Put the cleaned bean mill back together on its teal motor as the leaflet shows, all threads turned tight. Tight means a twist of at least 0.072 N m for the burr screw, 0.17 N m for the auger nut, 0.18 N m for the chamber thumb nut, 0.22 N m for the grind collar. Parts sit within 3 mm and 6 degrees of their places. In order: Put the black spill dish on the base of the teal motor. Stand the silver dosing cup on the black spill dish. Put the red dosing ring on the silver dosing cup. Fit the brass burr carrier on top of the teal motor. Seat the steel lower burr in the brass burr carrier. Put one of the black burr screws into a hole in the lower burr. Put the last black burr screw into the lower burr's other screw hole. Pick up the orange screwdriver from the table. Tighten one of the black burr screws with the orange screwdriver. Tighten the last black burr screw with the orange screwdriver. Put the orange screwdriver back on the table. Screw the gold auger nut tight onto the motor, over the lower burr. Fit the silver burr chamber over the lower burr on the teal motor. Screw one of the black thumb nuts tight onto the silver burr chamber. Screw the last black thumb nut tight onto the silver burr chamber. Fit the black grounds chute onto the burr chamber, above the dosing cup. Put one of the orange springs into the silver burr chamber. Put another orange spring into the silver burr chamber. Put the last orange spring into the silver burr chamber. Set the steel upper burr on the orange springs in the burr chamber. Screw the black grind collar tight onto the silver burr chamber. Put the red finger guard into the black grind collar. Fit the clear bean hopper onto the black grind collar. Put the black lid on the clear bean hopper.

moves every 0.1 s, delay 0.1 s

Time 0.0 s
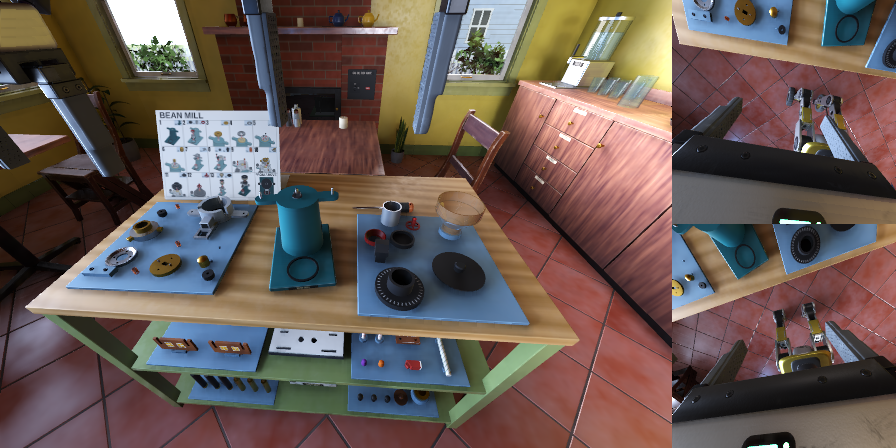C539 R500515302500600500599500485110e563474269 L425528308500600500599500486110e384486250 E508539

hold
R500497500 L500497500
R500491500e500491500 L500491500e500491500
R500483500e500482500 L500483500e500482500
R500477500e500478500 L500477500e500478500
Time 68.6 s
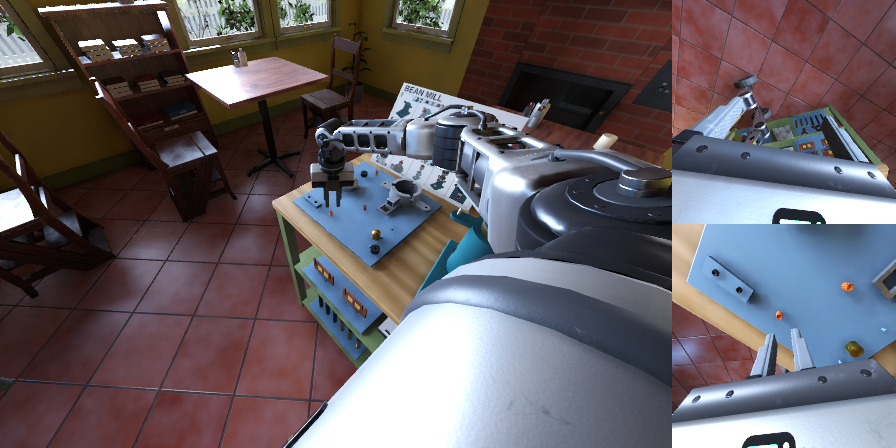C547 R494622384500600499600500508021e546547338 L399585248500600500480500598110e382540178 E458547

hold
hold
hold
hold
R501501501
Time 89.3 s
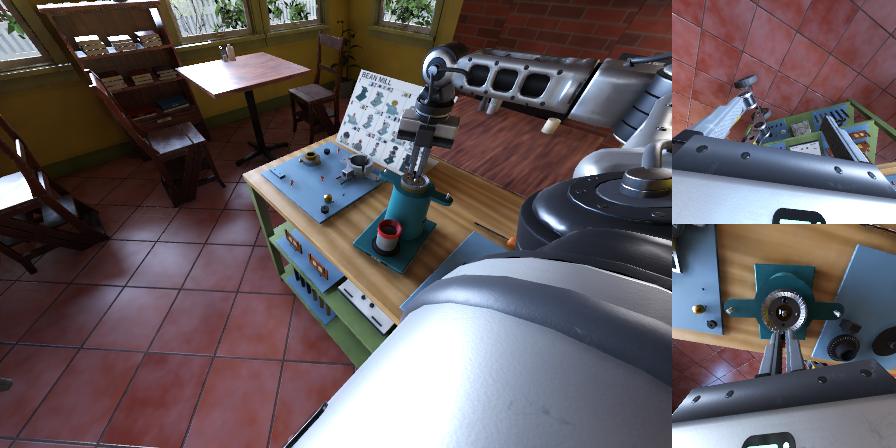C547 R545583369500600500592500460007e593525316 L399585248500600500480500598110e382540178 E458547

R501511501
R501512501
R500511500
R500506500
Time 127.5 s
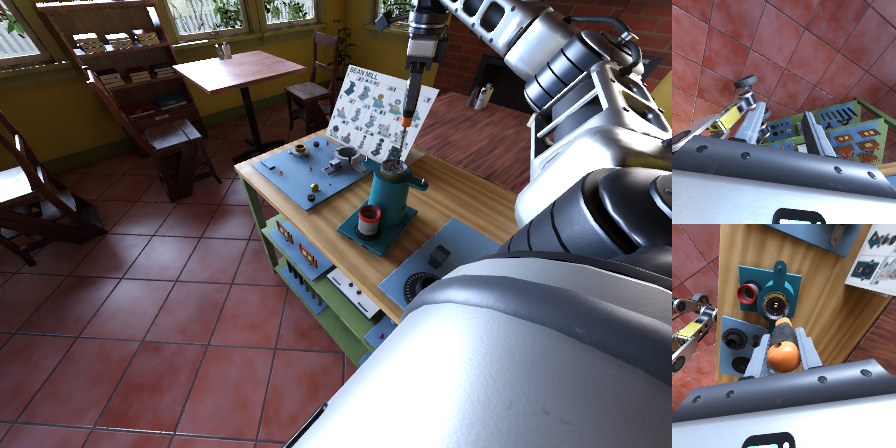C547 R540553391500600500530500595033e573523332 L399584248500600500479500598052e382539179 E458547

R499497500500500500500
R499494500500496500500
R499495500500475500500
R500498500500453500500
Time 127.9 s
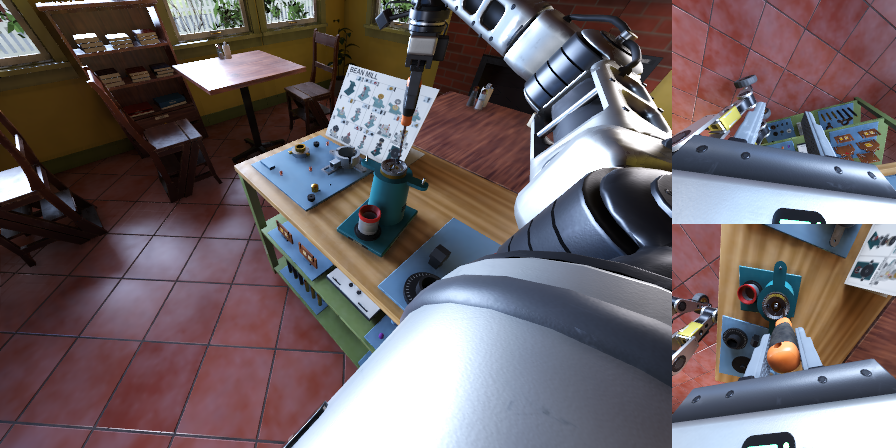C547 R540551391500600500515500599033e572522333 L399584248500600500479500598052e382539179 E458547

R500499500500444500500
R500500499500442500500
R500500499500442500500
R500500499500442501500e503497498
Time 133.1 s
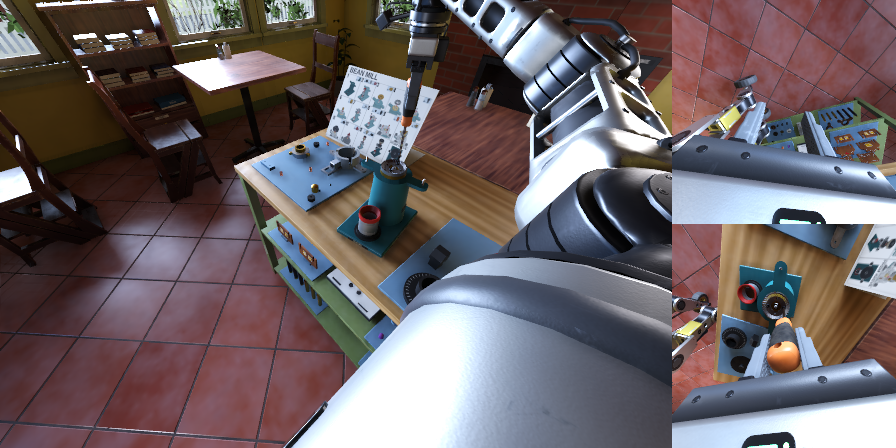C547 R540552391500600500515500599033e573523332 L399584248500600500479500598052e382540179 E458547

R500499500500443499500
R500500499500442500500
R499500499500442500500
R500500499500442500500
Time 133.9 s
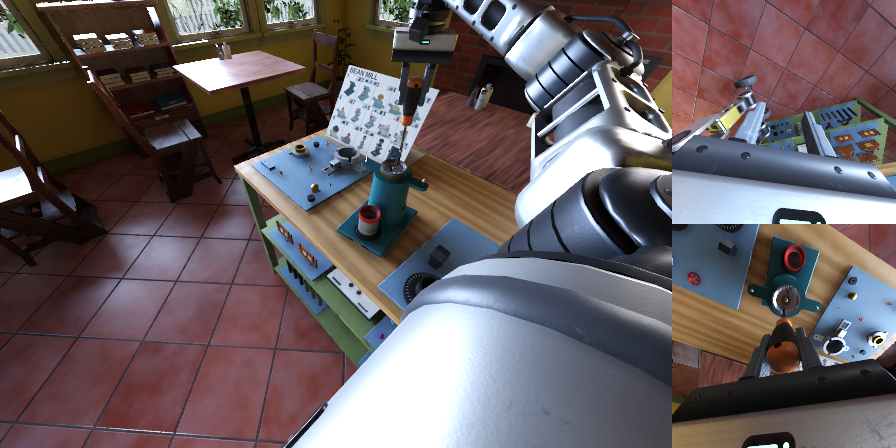C547 R540552391501600500400501497033e573523332 L399584248500600500479500598052e382540179 E458547

R501500499500442501500e503497498
R500500499500442501500
R501499500500441500500
R501500501500441500500
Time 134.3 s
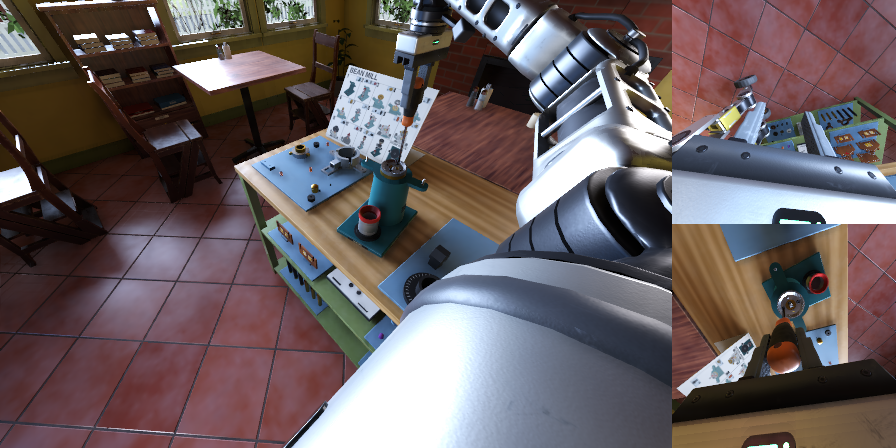C547 R540552390500600500439500421033e574522332 L399584248500600500479500598052e382540179 E458547

R500500501500442500500
R500500500500442500500
R500500500500442500500
R501500500500442500500
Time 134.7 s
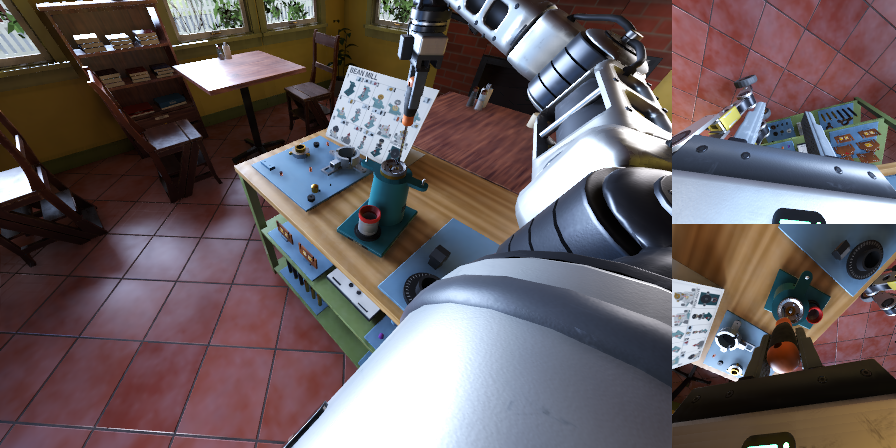C547 R540552391500600500522500402033e574522332 L399584248500600500479500598052e382540179 E458547

R501500501500442500500
R500500501500442500500
R499500500500441500500
R500500500500445500500e500497500
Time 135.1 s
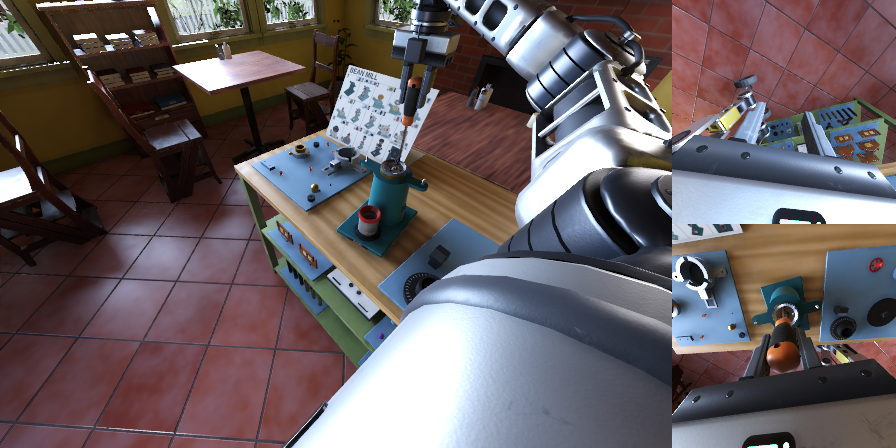C547 R540552391500600500594500465033e573522332 L399584248500600500479500598052e382540179 E458547

R500503500500466500500
R500505500500492500500
R500505500500523500500
R501502500501547499500
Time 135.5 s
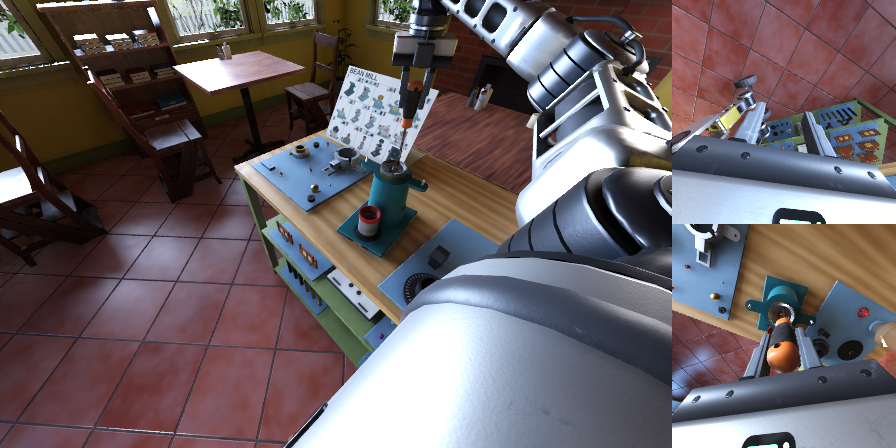C547 R540554391500600500595500469033e574522332 L399585248500600500479500598052e382540179 E458547

R500502500500557499500
R501502500500559500500
R501502500500559500500
R501502500500559500500
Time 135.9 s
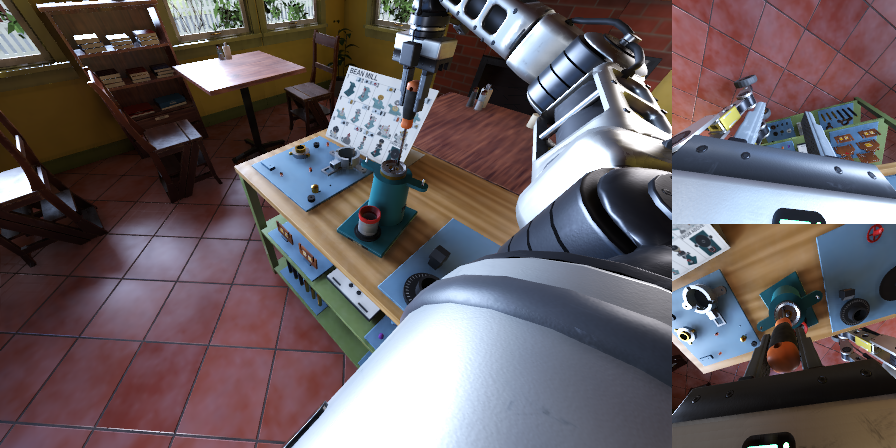C547 R540554391499600500538500407033e574523332 L399585248500600500479500598052e382540179 E458547

R500502500500559499500
R500502500500559499500e501498498
R500502500500558499500
R501502500500559500500
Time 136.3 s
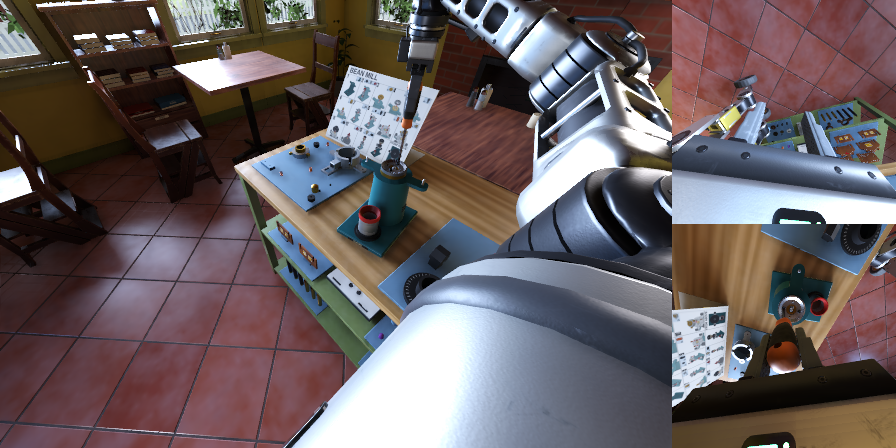C547 R540553391500600501453500412033e574522332 L399584248500600500479500598052e382539179 E458547

R500502500499559500500
R500502500499559500500
R499502500499559499500
R499502500499559500500
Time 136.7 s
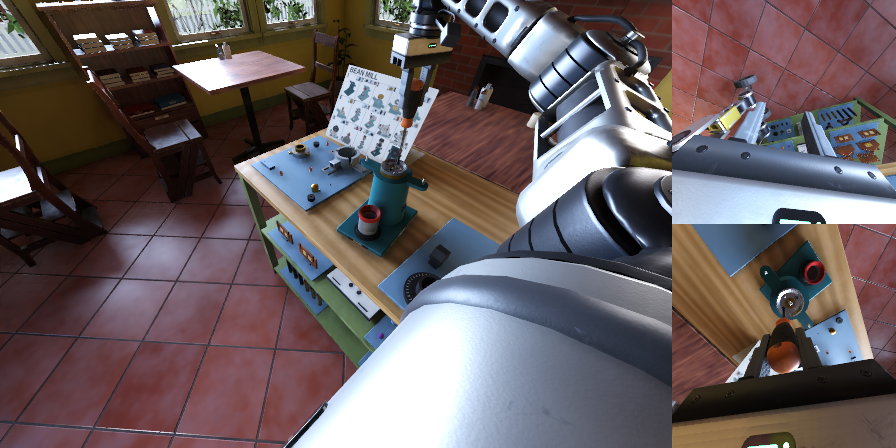C547 R539553391500600501400500492033e574522332 L399584248500600500479500598052e382539179 E458547

R500502500500559500500
R500502500500558500500
R500502500499558500500e499498501
R500502501499559500500
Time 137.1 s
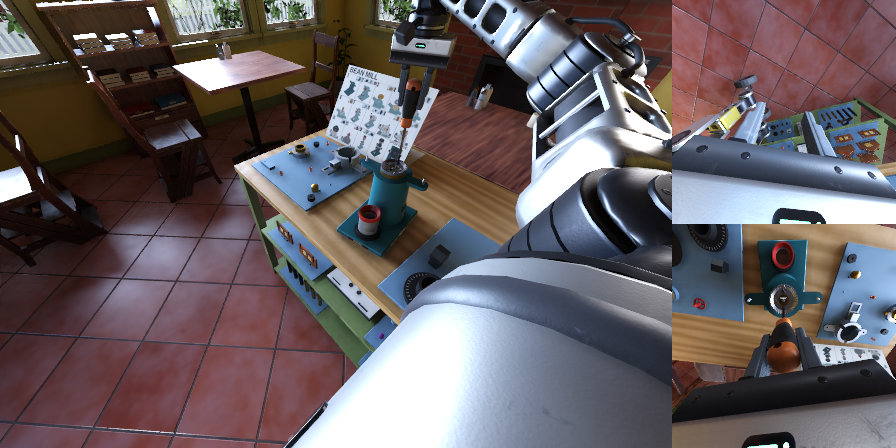C547 R540553391500600501422500563033e574523332 L399584248500600500479500598052e382540179 E458547

R500502500500559500500
R500502500500559500500
R500502501500559501500
R500502501500554501500
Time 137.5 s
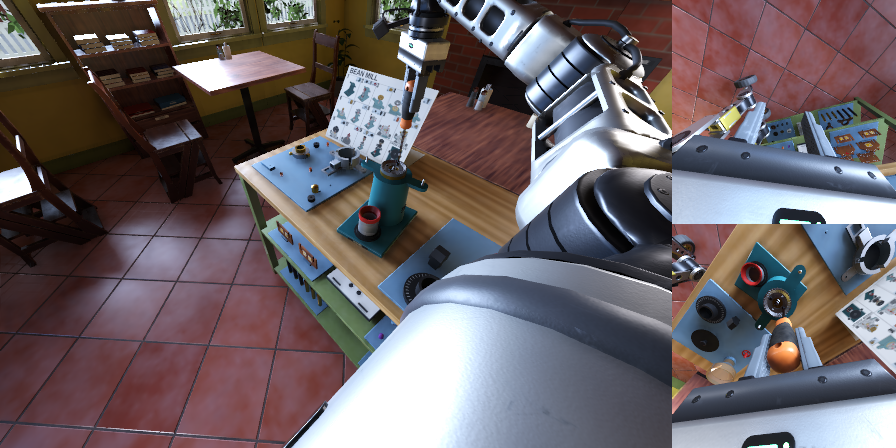C547 R540554391500600500510500599033e573523332 L399585248500600500479500598052e382540179 E458547

R500502501500534500500
hold
hold
R500502501500500501500
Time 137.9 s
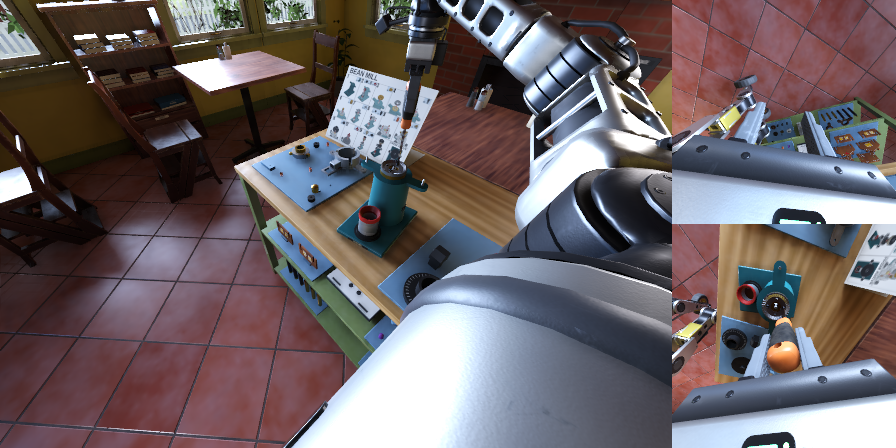C547 R540554391501600500530500595033e573524332 L399585248500600500479500598052e382540179 E458547

hold
R499501500
R499498500
R499494500500496500500
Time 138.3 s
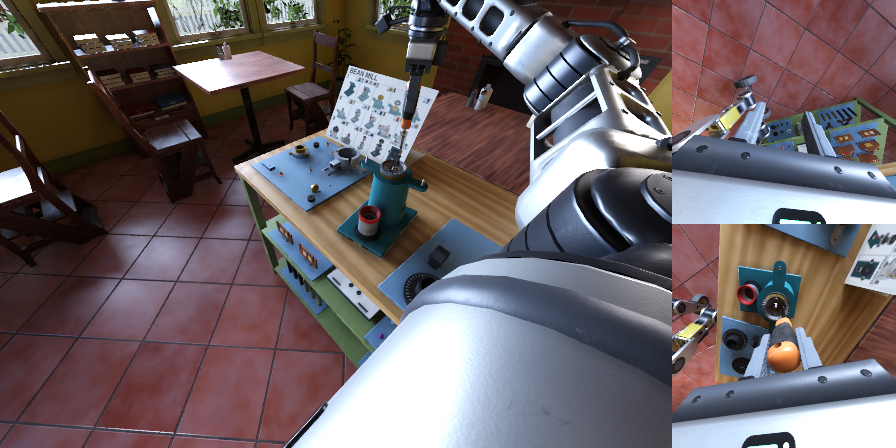C547 R540553391500600500529500596033e573523332 L399585248500600500479500598052e382540178 E458547

R499494500500475500500
R500497500500453500500
R500500500500444500500e501496499
R500500500500442500500
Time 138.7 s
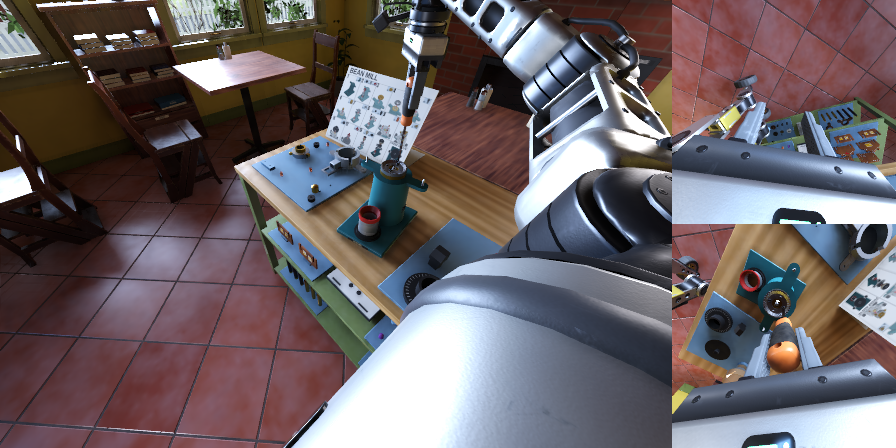C547 R540552391500600500473500596033e573522332 L399585248500600500479500598052e382540179 E458547

R500499499500442500500
R500500499500442500500
R500500499500442500500
R500500500500442500500
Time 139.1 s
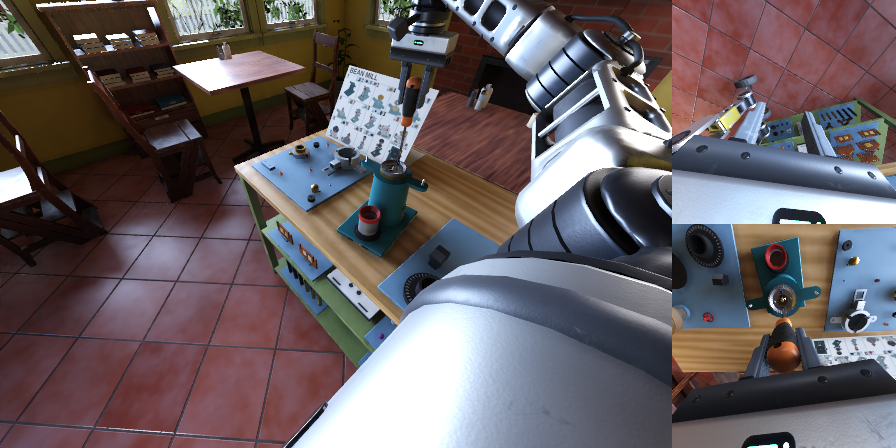C547 R539552391500600500408500540033e573522332 L399585248500600500479500598052e382540179 E458547

R500500500500441500500
R500500499500441500500
R501500499500442500500
R501500500500442500500
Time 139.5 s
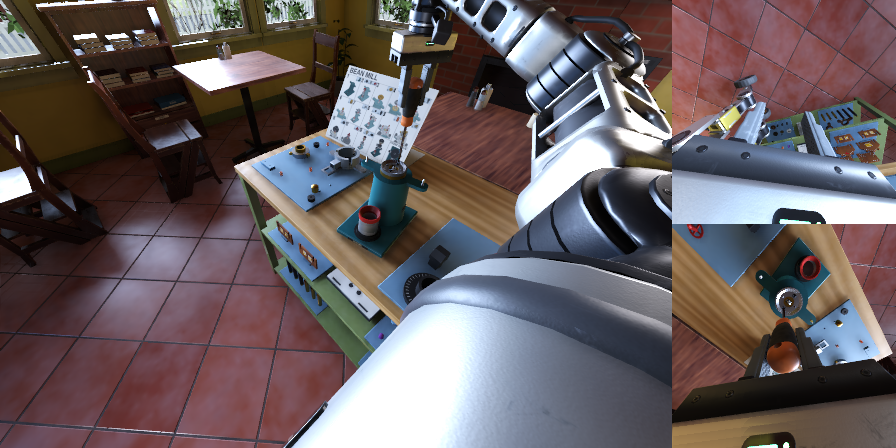C547 R540552391500600500416500445033e574523332 L399585248500600500479500598052e382540179 E458547

R501500500500442500500
R501500500500442500500e501497499
R501500500500442500500
R500499501500442500500
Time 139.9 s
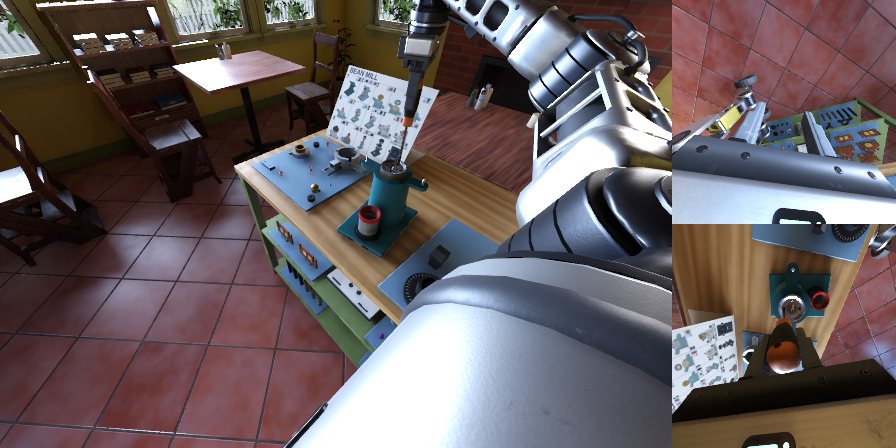C547 R540552391500600500478500402033e574522332 L399584248500600500479500598052e382540179 E458547

R500500501500441500500
R500500501500441500500
R500500500500442500500
R500500500500442500500
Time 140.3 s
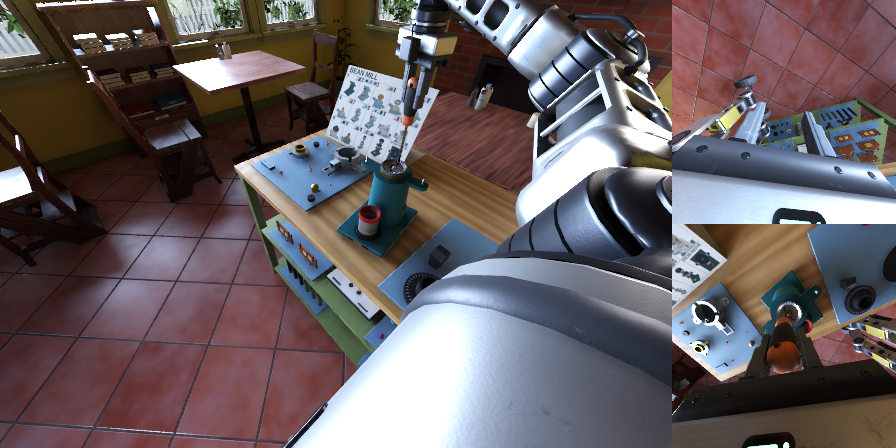C547 R540552391500600500562500421033e574522332 L399584248500600500479500598052e382540179 E458547

R500500500500442500500
R500500501500446499500
R500503501500466499500
R500506500500492500500
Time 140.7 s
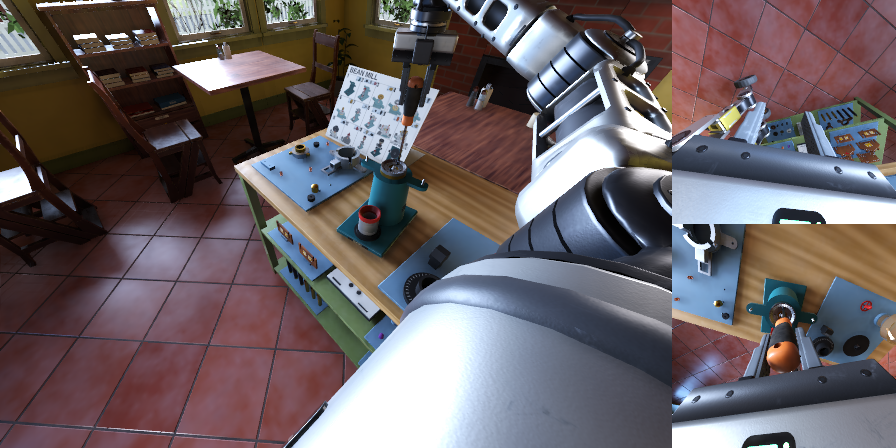C547 R540553391500600500598500482033e573522332 L399584248500600500479500598052e382540179 E458547

R500504499500523500500e502498499
R500504499499547501500e501498500
R500504500499557501500e502500498
R500504499499559501500
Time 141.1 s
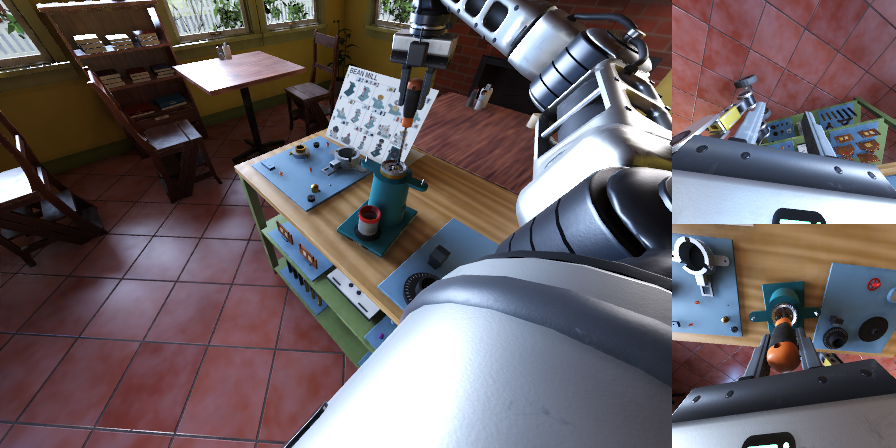C547 R540553391501600501574500433033e574522332 L399584248500600500479500598052e382540179 E458547

R500504499499560501500
R499504499499560501500
R499504500500560501500
R499504500500556501500
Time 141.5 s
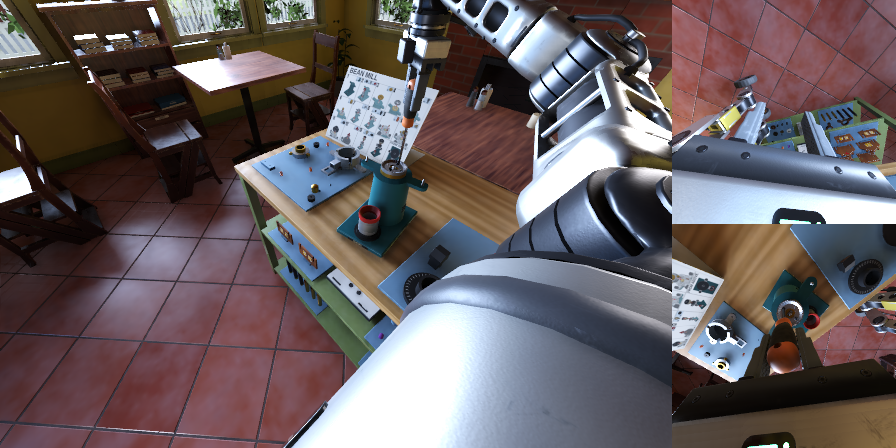C547 R540553391501600501484501401033e574522332 L399584248500600500479500598052e382540179 E458547

R500504500500536501500
hold
R500504501499503500500
hold
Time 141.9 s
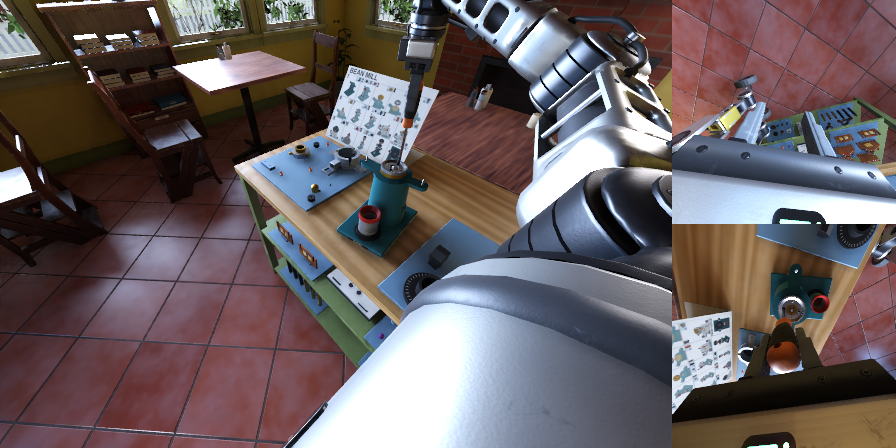C547 R540553391501600500464500407033e574522332 L399584248500600500479500598052e382540179 E458547

hold
R500503500500524501500
R500503500500544501500
R499503500500532500500
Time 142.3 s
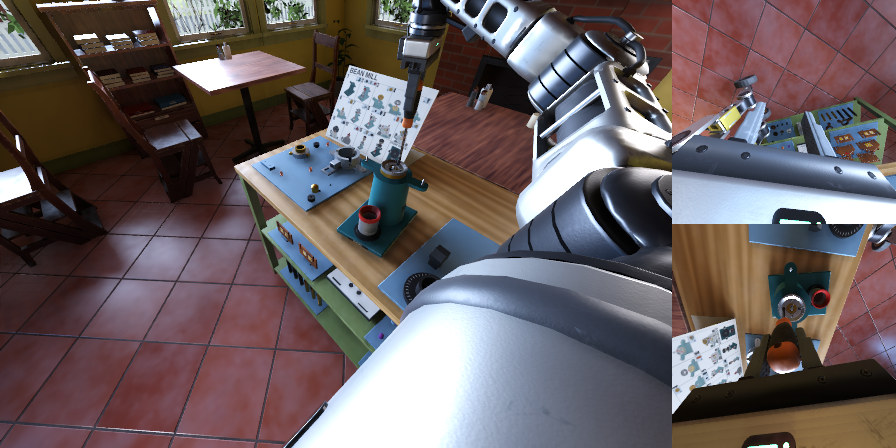C547 R540553391500600500432500426033e574523332 L399584248500600500479500598052e382540179 E458547

R499503501500512500500
R500503501
hold
R500503501500505500500
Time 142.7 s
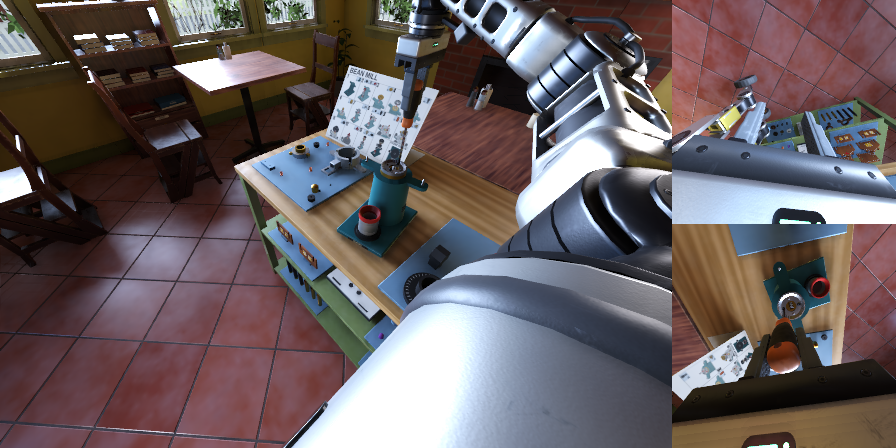C547 R540553391500600500429500429033e574523332 L399584248500600500479500598052e382540179 E458547

R500503501500524500500
R500503500500541500500
R500503500500531500500
R500503501500512500500
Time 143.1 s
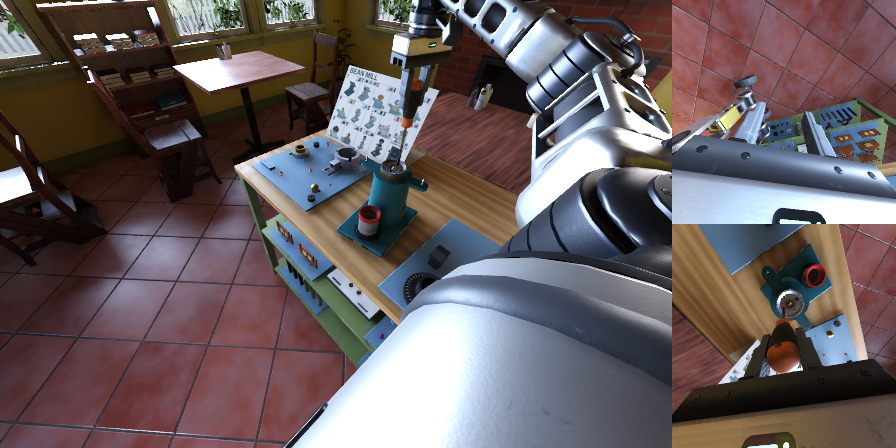C547 R540553391500600500407500463033e574523332 L399584248500600500479500598052e382540179 E458547

R500503501500503500500
hold
R501503501500505500500
R501502501500524500500e502497498
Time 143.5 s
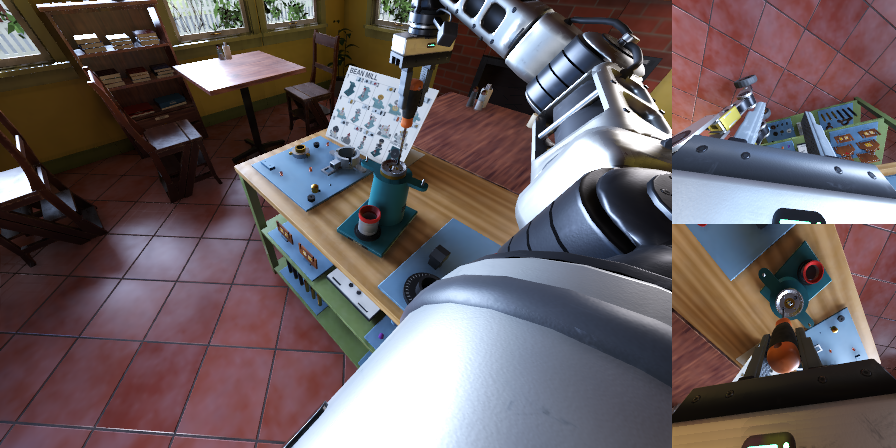C547 R540553391500600500404500471033e573523332 L399584248500600500479500598052e382540179 E458547

R500502501500541500500
R500502500501531500500
R500501500500512500500
hold
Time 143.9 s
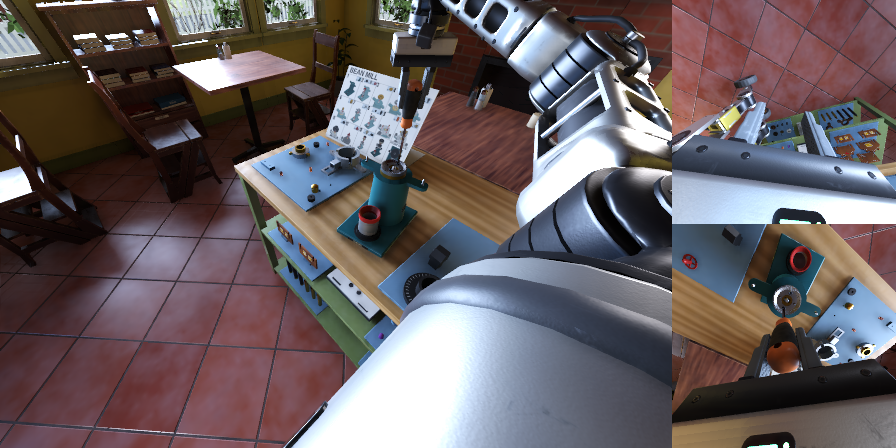C547 R540553391500600501400500506033e574522332 L399584248500600500479500598052e382540179 E458547

hold
R500500499500523500500
R500500499500542500500
R500500500499531500500
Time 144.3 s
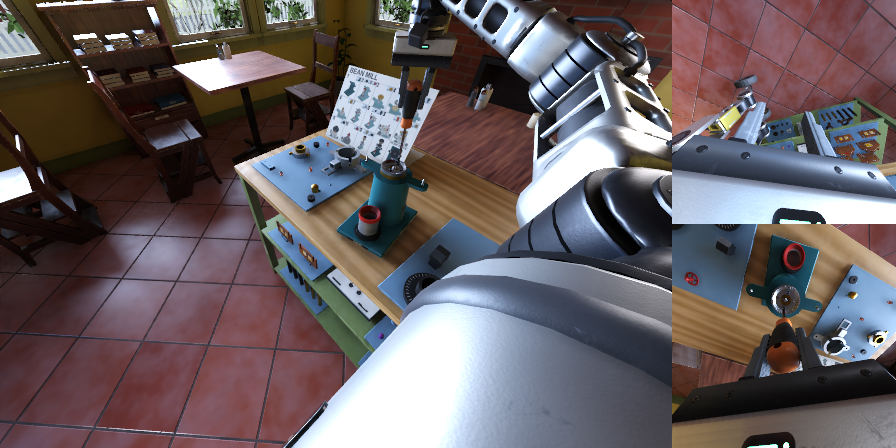C547 R540553391500600501409500542033e574523332 L399584248500600500479500598052e382540179 E458547

R499500500499511500500
hold
hold
hold
